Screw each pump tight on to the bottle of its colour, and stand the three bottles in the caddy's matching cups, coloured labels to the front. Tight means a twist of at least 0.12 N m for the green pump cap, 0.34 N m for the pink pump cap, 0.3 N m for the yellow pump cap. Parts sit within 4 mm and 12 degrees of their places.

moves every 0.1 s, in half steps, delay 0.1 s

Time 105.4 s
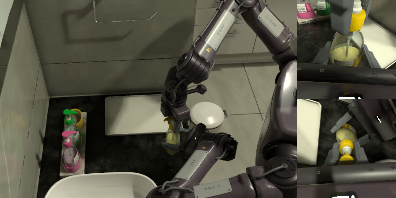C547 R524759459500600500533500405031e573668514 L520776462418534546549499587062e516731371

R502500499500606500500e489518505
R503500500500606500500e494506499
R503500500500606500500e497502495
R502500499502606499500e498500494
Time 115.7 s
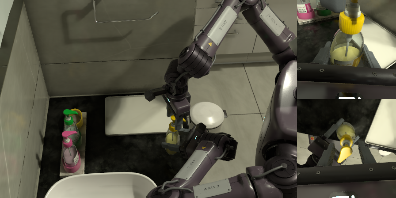C547 R524750459500600500461500592051e574666514 L520776462418534546549500587062e516731371

R519414528494500502500e564456514 L465496517500496500500
R531430552490500507500e575472548 L437494529500494500500
R541444574488498511500 L417492538500492500500
R549452588489498515500 L403490546498490501500
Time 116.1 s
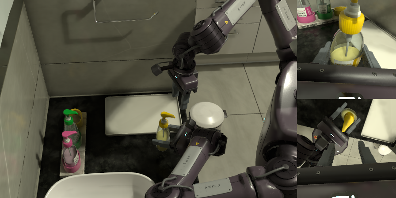C547 R529733467496600494461504592051e589656518 L509776466416534543546499589062e515728372

R550456589491498518500 L397490545498490501500
R547460584495498521500e602526573 L396490543500490500500
R540466572499498520500 L395490542500490500500
R529476548502500513500 L395490542500490500500
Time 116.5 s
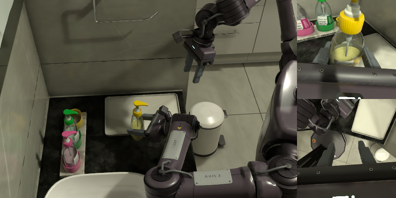C547 R539724487481597488459504591051e611661538 L486774476413534536538500592062e514721379

R516486526503500508500 L395490542500490500500
L394490540500490500500
R502498499 L394490540500492500500
L398490539500492500500
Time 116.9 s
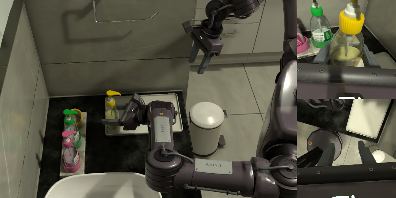C547 R542721492476596489458500591051e620664543 L462773486411534529531501595062e514716389

L403494536500494500500
L410498531500496500500
L415502525
L422504520
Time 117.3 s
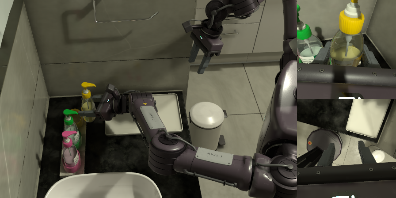C547 R542721492476597489458500591051e620664543 L441772494410535525527501596062e516716402

L434502517
L456502511
L478500503
L494500499
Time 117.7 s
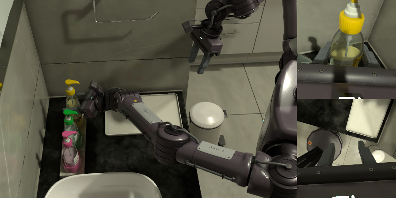C547 R542721492476597489458500591051e620664543 L428773498410535525527501596062e520720412

hold
L502498496
hold
hold
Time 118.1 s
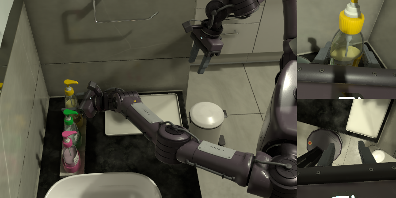C547 R542721492476597489458500591051e620664543 L427773498410534525527501596062e521721413

hold
R501498494 L505498497
hold
hold
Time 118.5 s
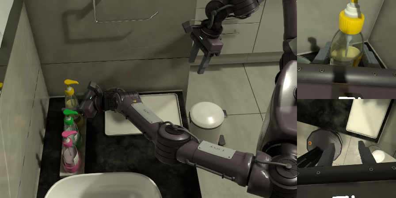C547 R542721492476597489458500591051e620664543 L428774498410535525527501596062e521721413

L502496496
hold
hold
L502498496
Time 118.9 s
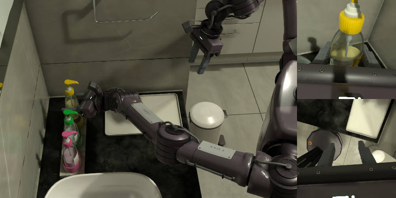C547 R542721492476597489458500591051e620664543 L428774498410535525527501596062e521721413

L501502494501500502500
L500512493501498502500
L500522493
L502526496
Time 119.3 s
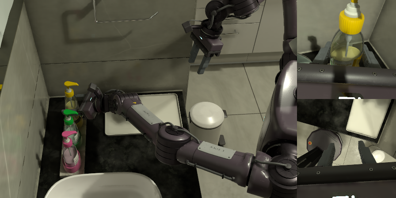C547 R542721492476597489458500591051e620664543 L427776498409534524526501597062e521722413

L504530495
L504526495
L502522496
L502514496
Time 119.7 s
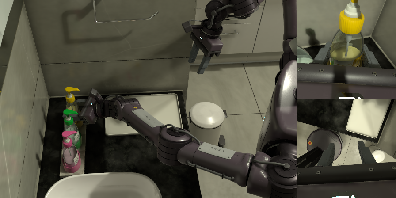C547 R542721492476597489458500591051e620664543 L427782497409534524526501597062e523726415

L502508496
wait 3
L502498496
L502498496500500500510
hold
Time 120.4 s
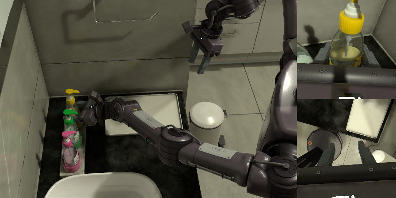C547 R542721492476597489458500591051e620664543 L427784498409534525526501596062e524728416

R500500497
hold
hold
hold
L507496495
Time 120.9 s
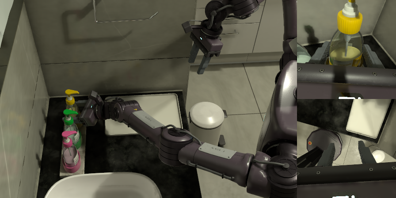C547 R542721492476597489458500591051e620664543 L427785498409534524526501596072e524728416

L517494493
L535492488
R502498496 L560486480
L578476475
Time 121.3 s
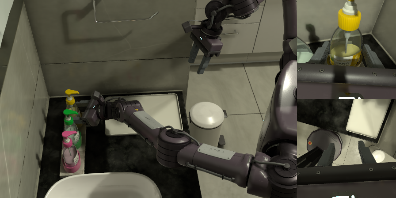C547 R542721492476597489458500591051e620664543 L431784497409534525526501596072e521726412

L593466472
L600458472
L598452473e487488453
L584454478e490498465
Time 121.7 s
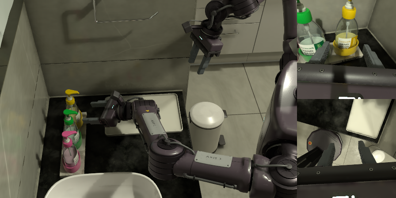C547 R542721492476597489458500591051e620664543 L450777491409534525527501596072e516719399

L559464483
L534480489
L515492494
hold
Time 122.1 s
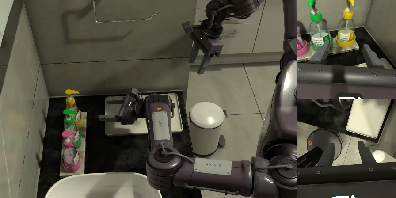C547 R542721492476597489458500591051e620664543 L463770488409534525527501596072e514720393

L500498497
hold
hold
hold
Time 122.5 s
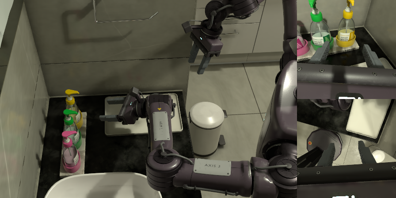C547 R542721492476597489458500591051e620664543 L463770488409534524526501596072e514720392

hold
hold
hold
hold
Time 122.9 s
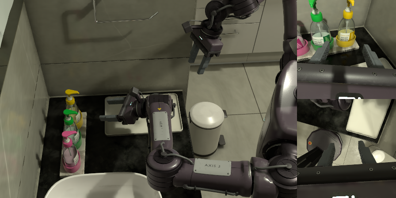C547 R542721492476597489458500591051e620664543 L463770488409534524526501596072e514720392

done
